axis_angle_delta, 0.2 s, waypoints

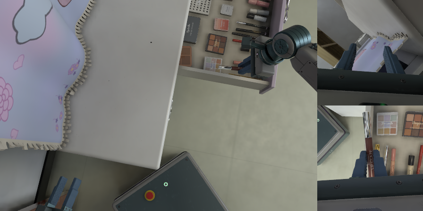R 397 -468 767, 14 29 -95, 79 -61 -7, 12. L 397 142 856, 59 -73 -35, 45 66 -60, 50. Camera 330 -101 1657, 13 -9 -99, -56 -83 0

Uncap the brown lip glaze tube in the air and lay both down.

right position: -1.8 7.3 1.1; rotation: 0.64 0.09 0.76 7.3; gripper: 0.0
left position: -1.5 -2.1 0.3; rotation: 0.23 -0.77 -0.59 22.0
